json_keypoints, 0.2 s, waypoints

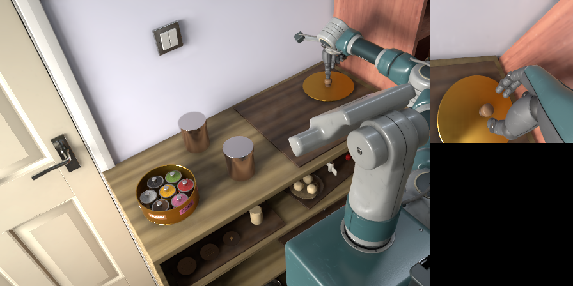R 676 -505 81, 0 0 -100, 66 -75 0, 44, tips 15 17 124, 24 76 125, 6 76 125, -10 40 66, -22 39 60. Base. Camera -173 320 900, 67 -28 -69, -51 -85 -14
{"arm": {"points": [676.0, -505.3, 200.9, 655.0, -480.9, 80.9, 697.3, -529.6, 80.9], "thumb": [14.7, 16.9, 124.4], "index": [23.8, 76.3, 125.5], "middle": [6.0, 76.5, 125.3], "ring": [-9.8, 40.2, 65.8], "little": [-21.6, 38.9, 59.5]}, "base": [0.0, 0.0, 0.000]}

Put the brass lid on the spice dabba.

{"arm": {"points": [675.7, -507.1, 196.8, 655.0, -482.8, 76.7, 697.5, -531.8, 77.0], "thumb": [15.0, 16.5, 124.2], "index": [23.8, 76.0, 125.5], "ring": [-9.8, 39.4, 64.9], "little": [-21.4, 38.8, 58.7]}, "base": [0.0, -0.1, 0.000]}
